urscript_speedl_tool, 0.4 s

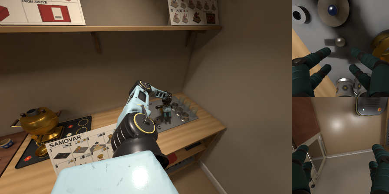R 371 250 -498, 0 100 0, -21 0 98, 112, tips 19 -66 131, 19 66 131, -19 66 131, -19 -66 131. L 186 646 605, 15 99 0, -2 0 100, 34, tips 19 25 131, 19 -25 131, -19 -26 131, -19 26 131. Base. Head 78 36. Camera 1517, 0 59 81, 100 0 0

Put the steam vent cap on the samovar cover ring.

speedl(in_tool([0.001, 0.000, 0.000, 0.00, 0.00, 0.00]), a=5) # right
rq_move(0) # right
set_thumb([0.000, 0.000, 0.000]) # right
set_index([0.000, 0.000, 0.000]) # right
set_middle([0.000, 0.000, 0.000]) # right
set_ring([0.000, 0.000, 0.000]) # right
speedl(in_tool([0.003, 0.001, 0.029, 0.00, 0.00, 0.00]), a=5) # left
rq_move(178) # left
set_thumb([0.000, 0.000, 0.000]) # left
set_index([0.000, 0.000, 0.000]) # left
set_middle([0.000, 0.000, 0.000]) # left
set_ring([0.000, 0.000, 0.000]) # left
set_base([0.000, 0.000, 0.000])
set_head([0.00, 0.00])
